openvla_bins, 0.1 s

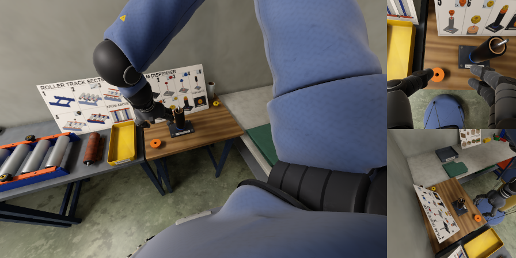R -170 -30 614, -5 28 96, 96 -26 13, 74, tips 0 -49 176, 15 48 178, -15 47 178. Camera 624, 0 -66 -75

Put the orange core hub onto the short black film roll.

122 140 132 134 129 129 123 128 128 128 128 128 128 128 128 128
